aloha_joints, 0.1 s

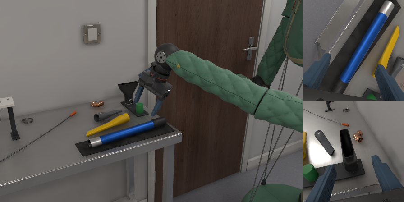R joints 15 -7 -24 99 15 -51 159, 822 149 125, 73 55 -41, 64 -77 9, 60. L joints 6 56 -3 111 52 -84 90, 694 557 157, 38 0 -93, 87 -34 36, 75. Torso joints 841. Camera 404 1540 604, 24 -89 -38, -96 -26 1
[0.111, 0.977, -0.054, 1.946, 0.900, -1.470, 1.562, 0.68, 0.260, -0.115, -0.415, 1.734, 0.263, -0.888, 2.782, 0.55, 0.841]

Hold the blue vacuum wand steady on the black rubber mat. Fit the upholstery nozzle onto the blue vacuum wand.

[0.278, 0.958, -0.304, 1.910, 0.679, -1.538, 1.480, 0.68, 0.278, -0.117, -0.415, 1.680, 0.312, -0.909, 2.780, 0.55, 0.842]
